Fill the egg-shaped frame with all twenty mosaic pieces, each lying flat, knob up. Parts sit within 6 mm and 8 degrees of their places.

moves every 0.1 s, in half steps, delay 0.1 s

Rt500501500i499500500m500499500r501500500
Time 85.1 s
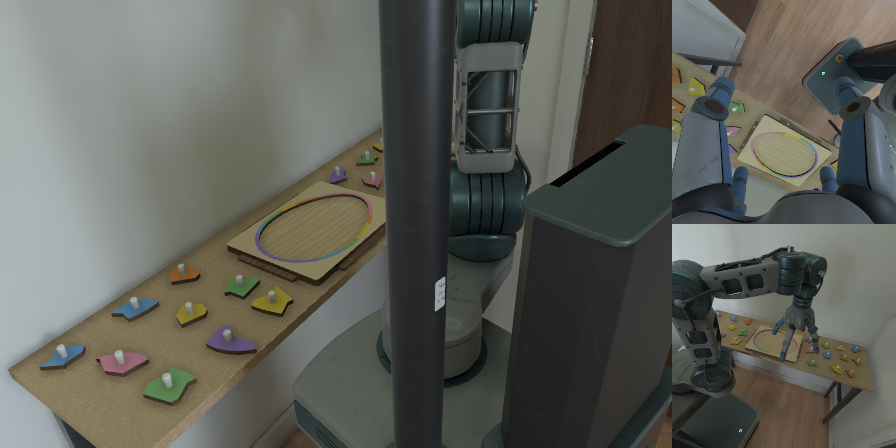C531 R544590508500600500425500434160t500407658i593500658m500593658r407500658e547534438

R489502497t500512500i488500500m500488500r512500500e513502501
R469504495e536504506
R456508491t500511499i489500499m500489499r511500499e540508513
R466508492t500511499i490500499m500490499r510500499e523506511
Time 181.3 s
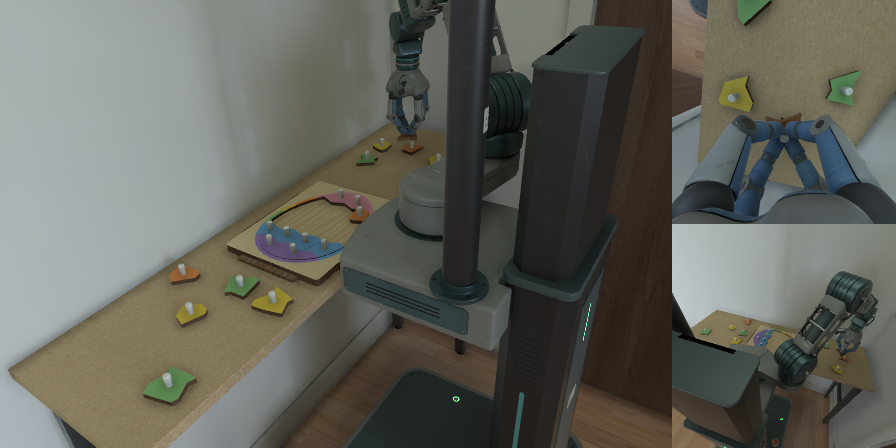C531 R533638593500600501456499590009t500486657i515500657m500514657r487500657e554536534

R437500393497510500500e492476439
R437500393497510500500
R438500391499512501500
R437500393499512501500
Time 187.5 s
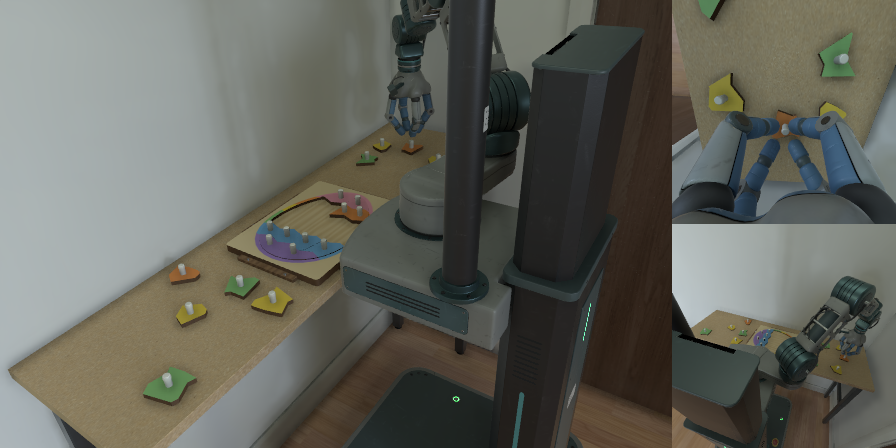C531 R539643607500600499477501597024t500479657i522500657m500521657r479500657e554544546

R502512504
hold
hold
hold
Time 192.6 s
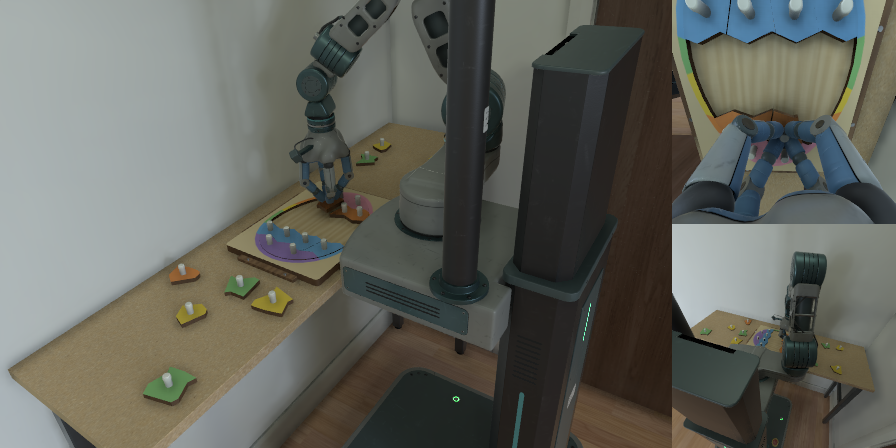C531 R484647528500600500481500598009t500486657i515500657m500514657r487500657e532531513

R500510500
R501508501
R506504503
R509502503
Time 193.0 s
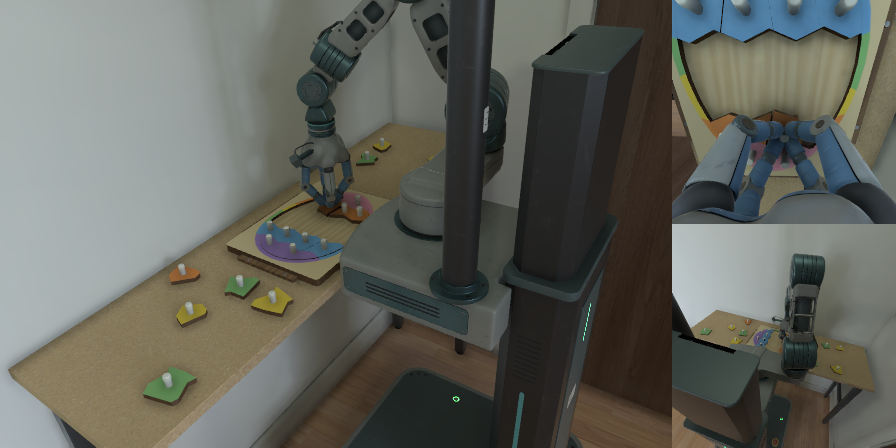C531 R484649528500600500482500598009t500486657i515500657m500514657r487500657e531531514

R507500501t500505498i491499495m500492496r508499496
R504500501t500502500i497500499m500497499r503500499
Rt500499500i501500500m500501500r499500500
Rt500497500i503500500m500503500r497500500
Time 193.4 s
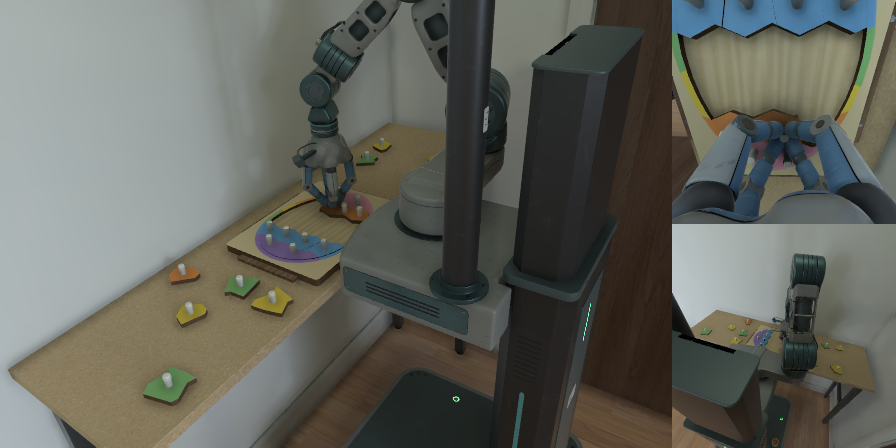C531 R485649529500600500482500598010t500485657i515500657m500514657r486500657e532531513

Rt500495499i505500499m500505499r495500499
Ri504500500
Rm500504500r495500500
Rt500498501
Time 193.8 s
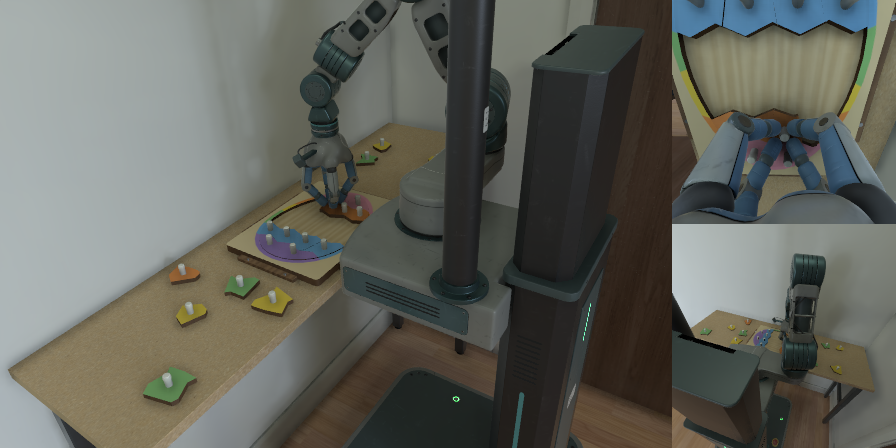C531 R485649529500600500482500598020t500480656i520500657m500519657r482500657e532531513

Ri501500500
Rm500501501
Ri501500500
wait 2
R500482500
R499464499
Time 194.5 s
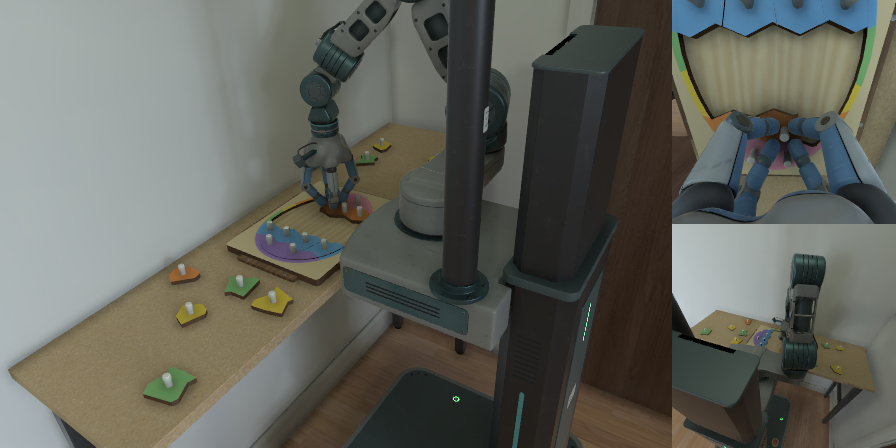C531 R485648529500600500482500598024t500479657i521500657m500521658r479500657e533531513

R490458493500498500500
R477460484500494500500
R454470467500486500500
R432480452500480500500
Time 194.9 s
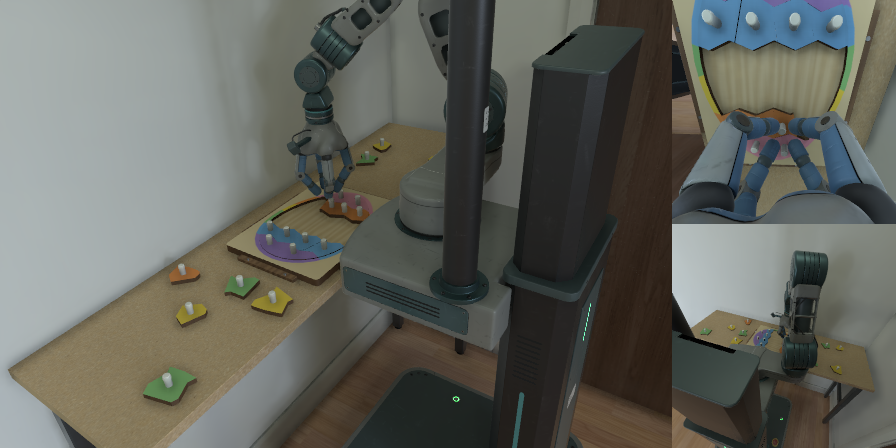C531 R480640525500600500477500597024t500479657i521500657m500521658r479500657e534529511

R415490438500476500500
R404496430500474500500
R401500427500474500500e419524486
R401502427500472500500e420526482
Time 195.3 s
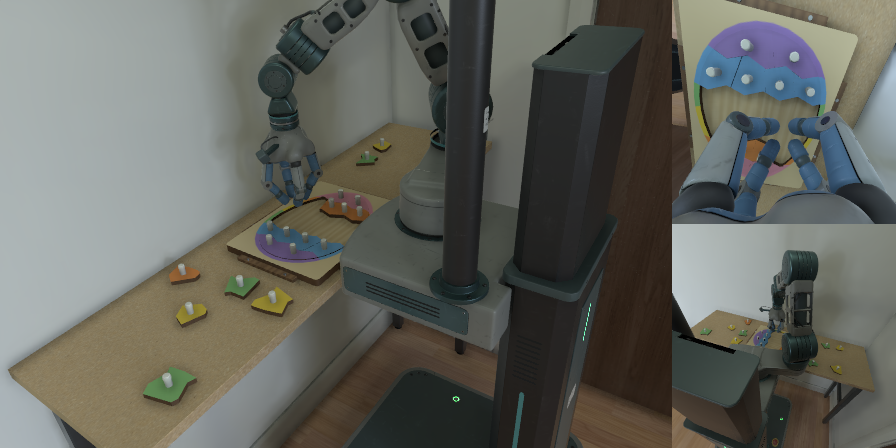C531 R461638511500600501460500591024t500479657i521500657m500521658r479500657e519532510

R401500427499472501500e418526482
R398500427499472501500e415528479
R399500429500472500500
R402500429500472500500
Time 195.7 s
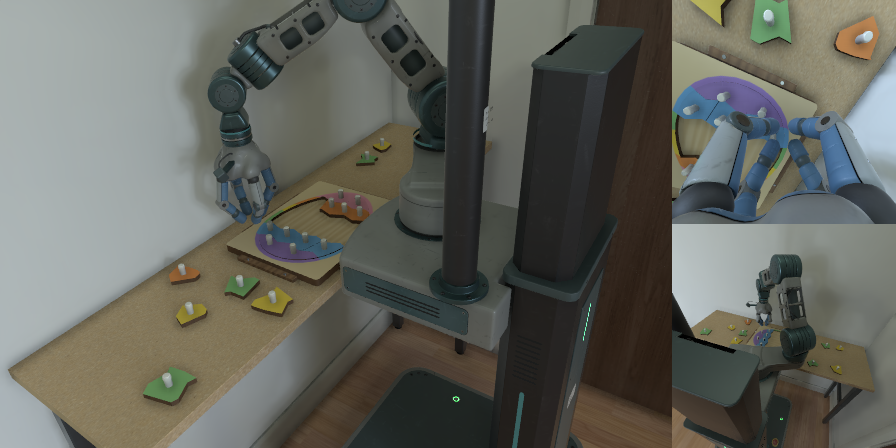C531 R439638496501600500441500581024t500479657i521500657m500521658r479500657e501538505

R401500427499474501500
R402504429499474501500
R411512437500476503500
R424520447500478503500
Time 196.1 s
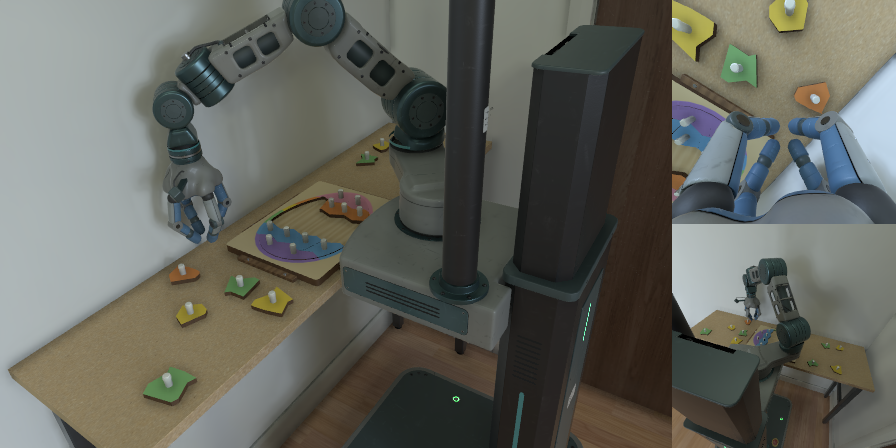C531 R419639481501600500427501568024t500479657i521500657m500521658r479500657e482545498

R445524462500484503500
R467526477500490503500e470528482
R486520489e488518492
R497512497e497510497
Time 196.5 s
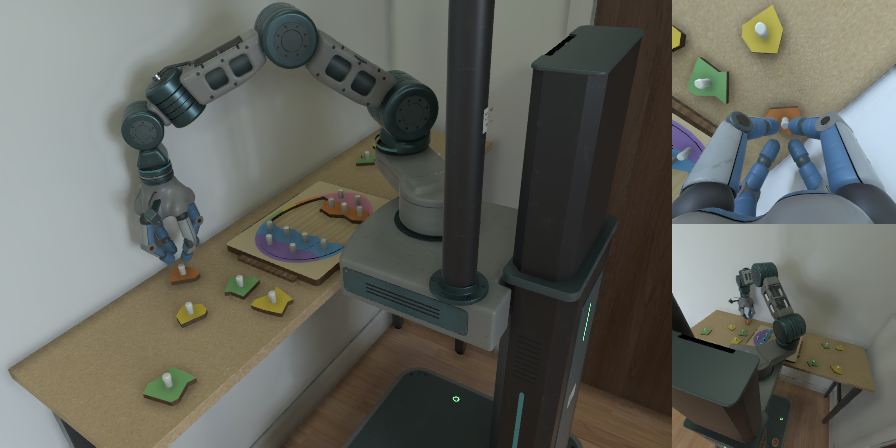C531 R411644475500600500421500562024t500479657i521500657m500521658r479500657e474551494

hold
hold
hold
R500514500
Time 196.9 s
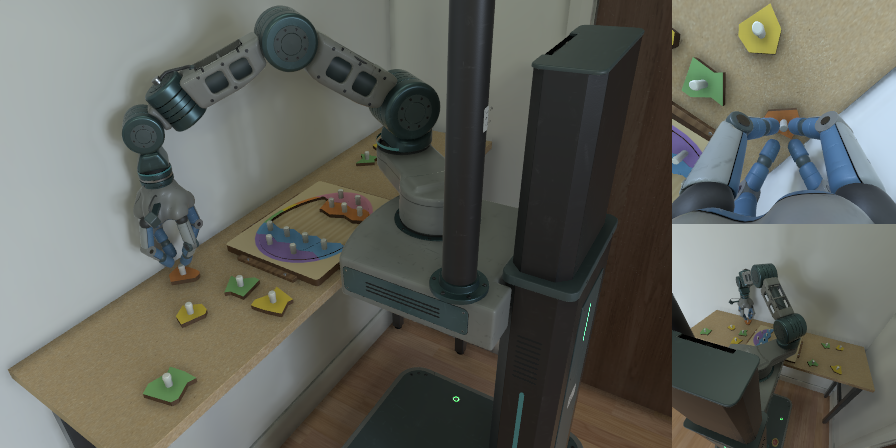C531 R410645475500600500422499562024t500479657i521500657m500521658r479500657e474551494

R499528501
R499530501
R500524500t500505500i496500500m500494500r504500500
R500516500
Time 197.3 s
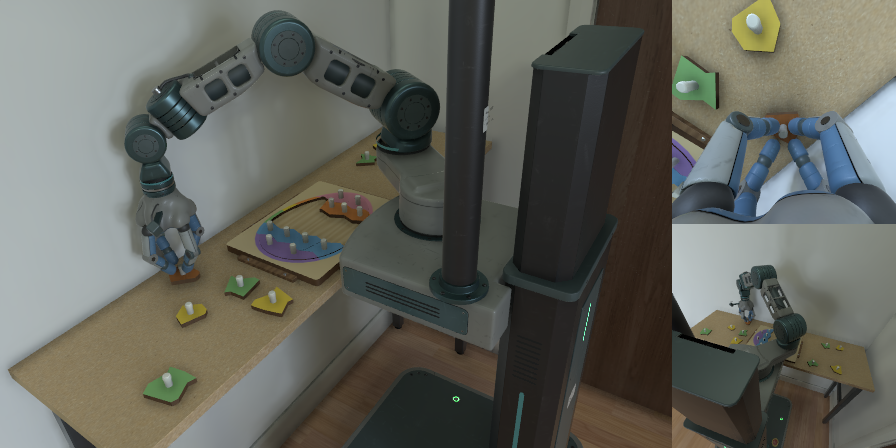C531 R410650475500600500422500562021t500480657i521500657m500520658r480500657e472553494

R500508500t500505500i495500500m500494500r504500500
R500502500t500505500i495500500m500494500r505500500
Rt500505500i495500500m500494500
Rt500500499i495500500m500499499r505500500
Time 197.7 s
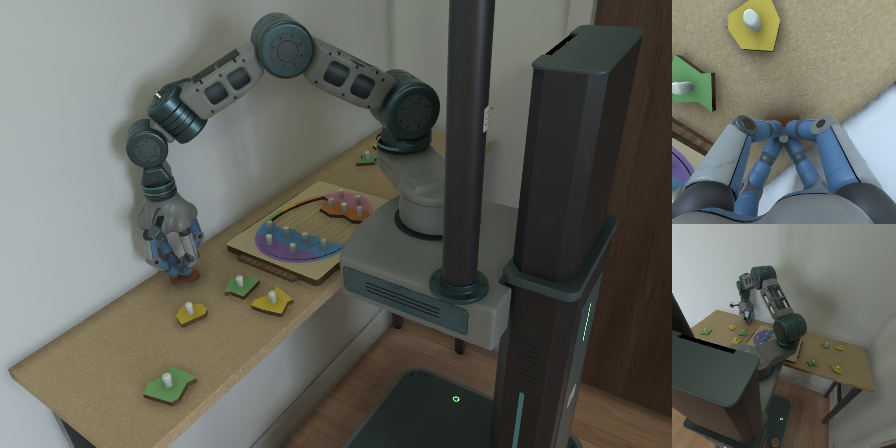C531 R410651475499600500422499562011t500485658i515500658m500515659r484500658e472554494

Rt500502499i498500499m500495498r502500499
Rt500506497i494500496m500491495r506500496
Rt500509496i490500494m500486493r511500494
R500498500t500509495i488500493m500485492r512500493
R500484500t500509496r512500494
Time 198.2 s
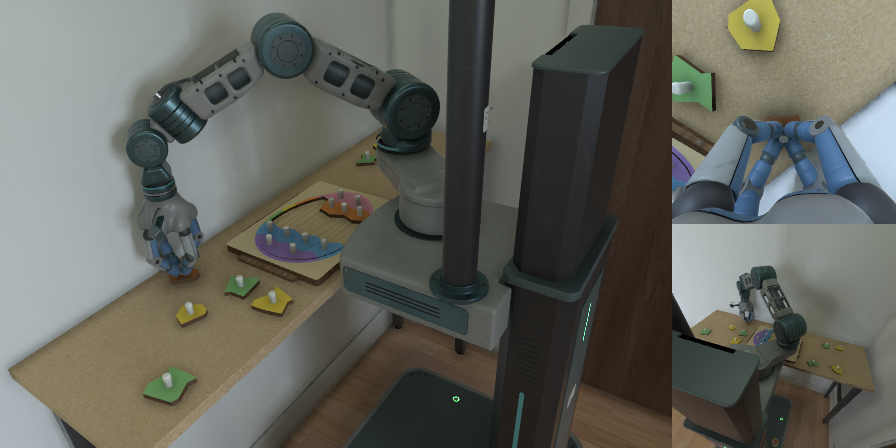C531 R410651475500600500422499562009t500486657i514500657m500514658r485500657e472554494

R501470501i490500495
R509458508500496500500
R519454518500492497500
R539454534499484499500
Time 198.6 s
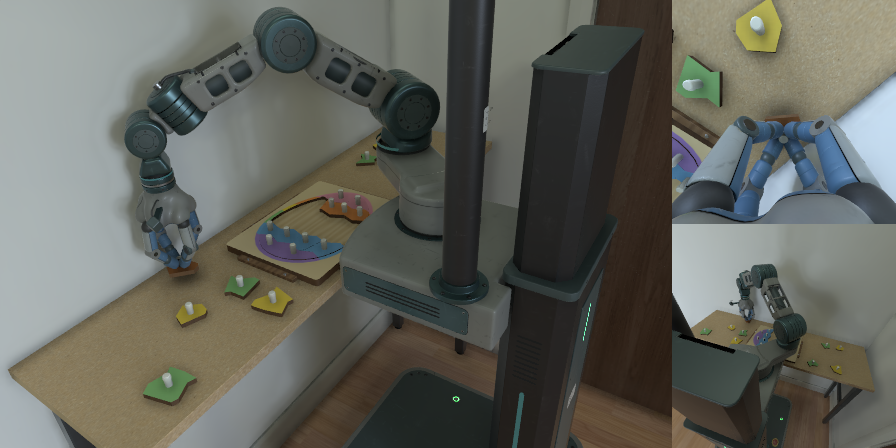C531 R411645476500600500420500561008t500486657i514500657m500514658r486500657e476550495

R556462551500476500500
R572474566500468500500
R581490575501464499500
R584498577501462499500e579474534
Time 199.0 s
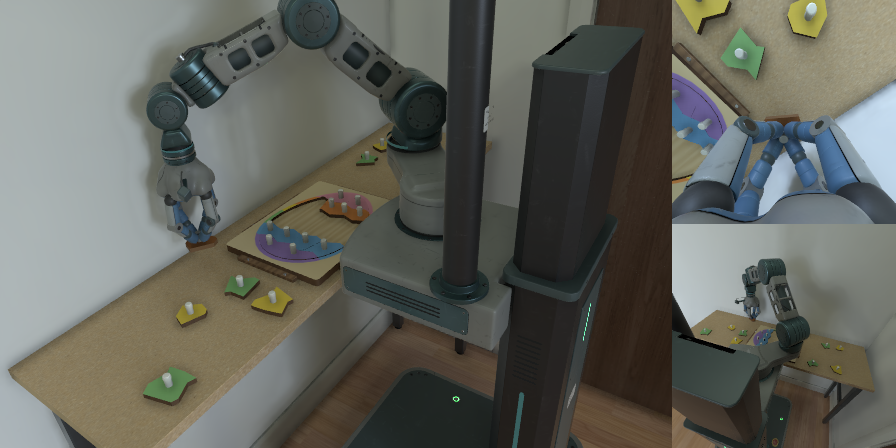C531 R424638488499600500410499544008t500486657i514500657m500514658r486500657e490541503

R584498577500462500500
R587498577499464499500
R584500577500464497500
R584500577501462499500
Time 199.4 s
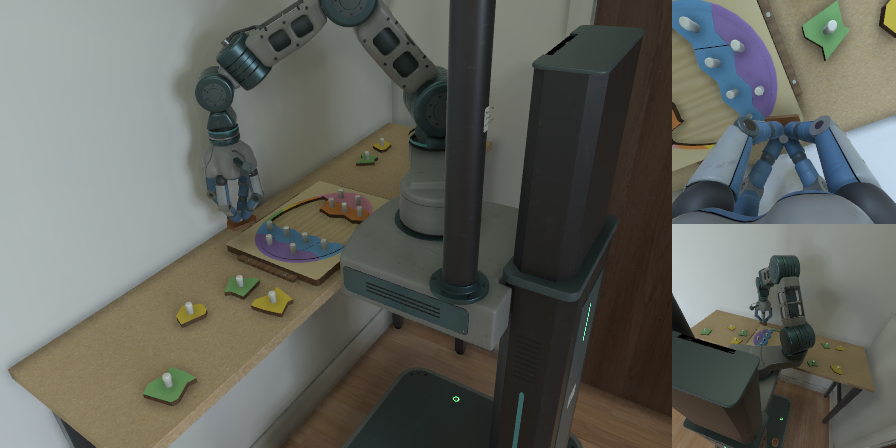C531 R443638504499600500402499518008t500486657i514500657m500514658r486500657e507535509

R584500577501462499500
R584500577501462499500
R582502576501464499500
R575506569500466497500
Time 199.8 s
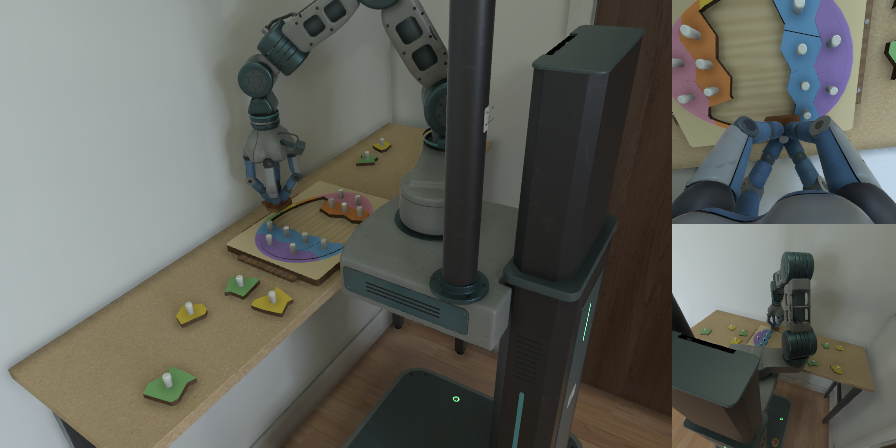C531 R460638521499600500401499490008t500486657i514500657m500514658r486500657e521531514

R565514559499472499500
R546524541500480500500e523508508
R527530526501488499500
R513528512501494499500
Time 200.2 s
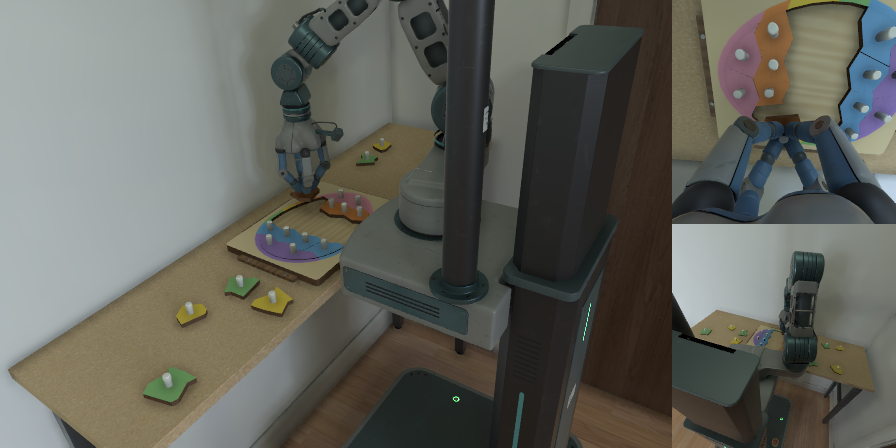C531 R473642532500600500404500472008t500486657i514500657m500513658r486500657e526532516

R502522504
R500514500
hold
R500504500
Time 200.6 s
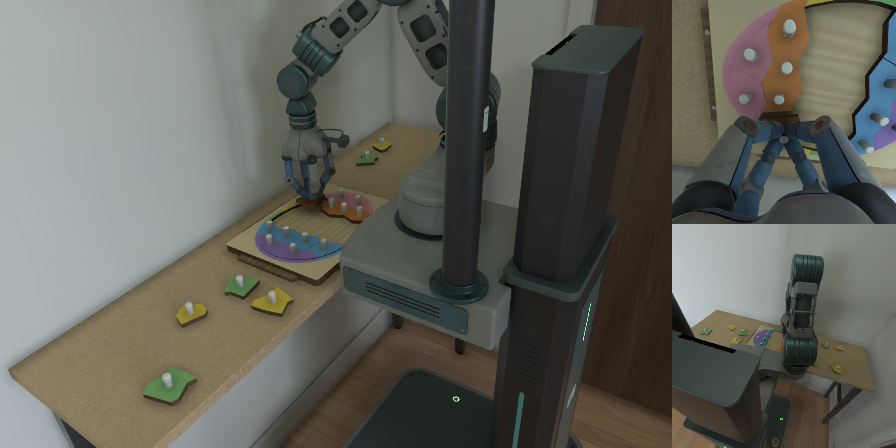C531 R474646533500600500405500470008t500486657i514500657m500513658r486500657e525533517

R500502500
hold
hold
R500502500500502500500
R500504500500506500500
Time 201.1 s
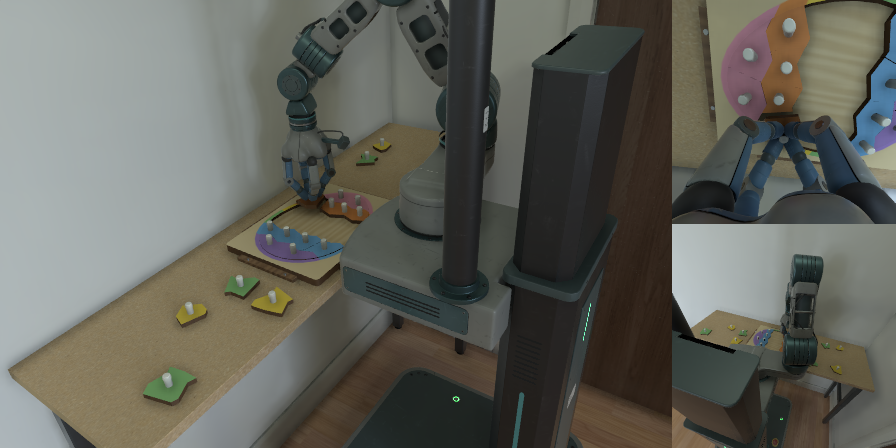C531 R474646533500600500404500471008t500486657i514500657m500513658r486500657e524533517

R500508500
R500508500
R500510500
R500510500
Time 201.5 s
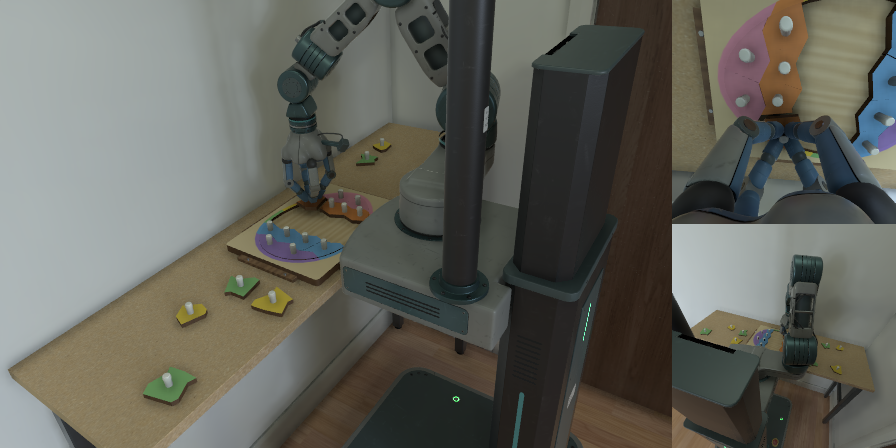C531 R474648533500600500404500473008t500486657i514500657m500513658r486500657e523533517

R503508503
R506504506500502500500
R507502507
R506502508t500506497i492500496m499489495r509500496
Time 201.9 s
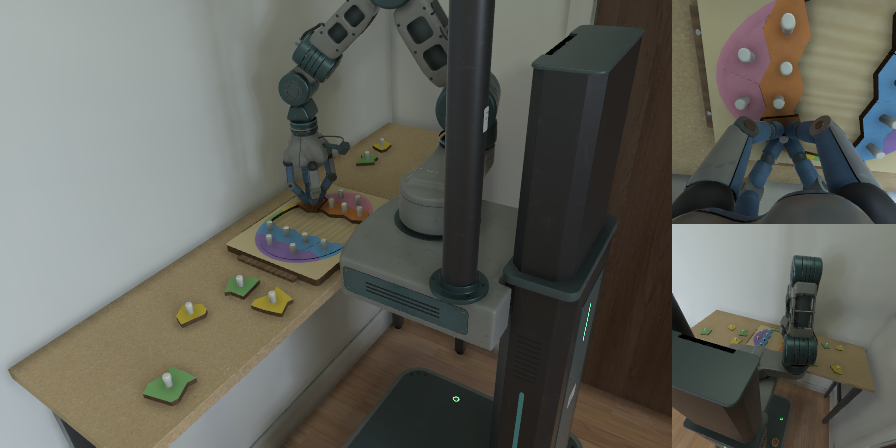C531 R475649533500600500404500474008t500486657i514500657m500513658r486500657e523534518

R503500506t500502499i497500499m500496499r503500499
Rt500499500i501500500m500501500r499500500
R501500501500502500500t500497500i503500500m500503500r497500500
Rt500495499i505500499m500505499r495500499
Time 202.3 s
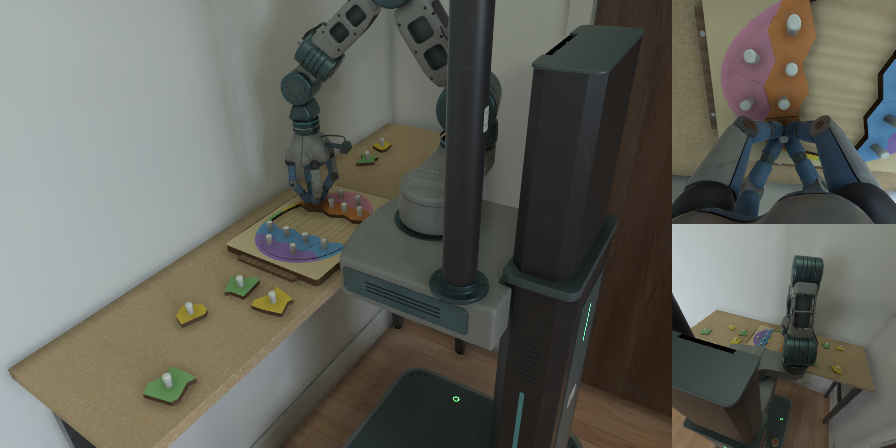C531 R475649534500600500403500474011t500485658i515500657m500515659r484500657e524534518

Rt500493500i508500500m500508499r493500500
Rt500495500i505500500m500506499r496500500
Ri502500501m500503500
hold
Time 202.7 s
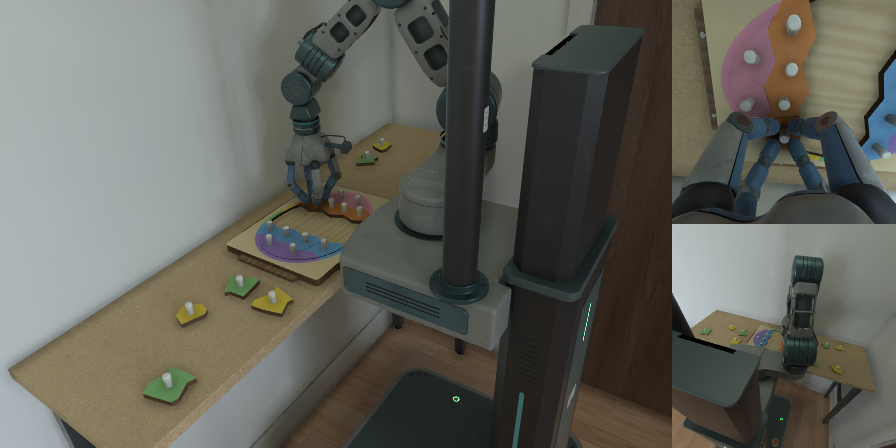C531 R475649534500600500403500475025t500478657i522500657m500522658r479500657e524534518

hold
R500482500
R499464499
R497456489
R495460473500502500500
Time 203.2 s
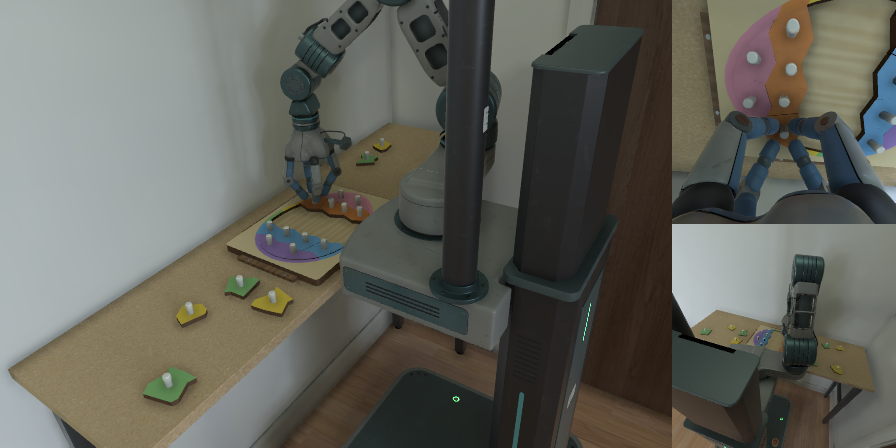C531 R475646534500600500403500475025t500478657i521500658m500522658r479500657e526532517

R490468446500504500500
R485478423500504500500
R481488404500506500500
R478496390500508500500
